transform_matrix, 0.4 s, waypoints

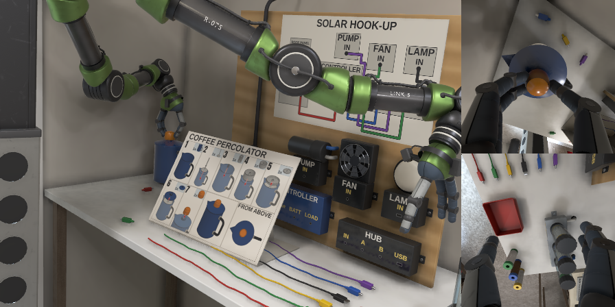R 540 -688 1059, 0 3 -100, 100 4 0, 126, tips 0 -75 146, 12 74 147, -12 74 147. L 611 456 1011, -1 1 -100, 50 -87 -1, 29, tips 0 24 145, 12 -22 146, -12 -22 146. Base. Camera -375 -1247 1382, 59 78 -22, 81 -58 7
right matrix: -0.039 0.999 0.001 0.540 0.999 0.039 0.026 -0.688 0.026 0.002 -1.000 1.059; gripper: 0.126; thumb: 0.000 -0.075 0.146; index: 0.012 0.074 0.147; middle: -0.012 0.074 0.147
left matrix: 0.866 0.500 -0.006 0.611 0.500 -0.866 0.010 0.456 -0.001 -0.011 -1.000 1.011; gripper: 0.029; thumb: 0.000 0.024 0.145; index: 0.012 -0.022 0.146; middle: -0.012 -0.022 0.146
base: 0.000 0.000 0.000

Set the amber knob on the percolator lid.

right matrix: -0.038 0.999 -0.001 0.540 0.999 0.038 0.027 -0.688 0.027 0.000 -1.000 1.060
left matrix: 0.958 0.288 0.000 0.612 0.288 -0.958 -0.001 0.457 0.000 0.001 -1.000 1.012; gripper: 0.036; thumb: 0.000 0.028 0.145; index: 0.012 -0.026 0.146; middle: -0.012 -0.026 0.146
